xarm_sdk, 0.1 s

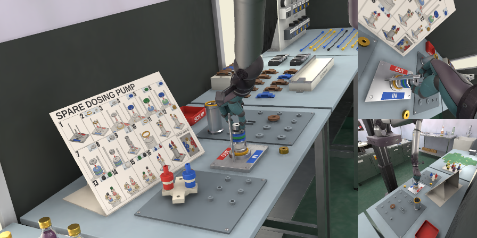R 487 2 912, -11 -28 -95, 93 -38 0, 12, tips 15 28 124, 16 65 125, 6 45 63, -10 42 56, -22 42 51. Base. Camera -13 1119 1369, 50 -80 -32, -86 -49 -13
arm.set_servo_cartesian([487.0, 2.1, 912.3, 180.0, 17.9, 67.9])
arm.set_gripper_position(108)
arm.move_thumb(14.8, 27.6, 124.0)
arm.move_index(15.6, 64.8, 125.0)
arm.move_middle(6.3, 44.7, 63.0)
arm.move_ring(-10.0, 41.6, 56.3)
arm.move_little(-21.9, 41.7, 51.0)
base.move(0.0, 0.0, 0.0)

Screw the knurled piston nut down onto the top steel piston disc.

arm.set_servo_cartesian([486.2, 3.3, 912.6, 179.9, 17.5, 73.9])
arm.set_gripper_position(109)
arm.move_thumb(15.8, 25.6, 124.0)
arm.move_index(15.6, 65.8, 125.0)
arm.move_middle(6.3, 44.2, 64.3)
arm.move_ring(-9.8, 41.1, 57.7)
arm.move_little(-21.7, 41.2, 52.3)
base.move(0.0, -0.1, 0.0)
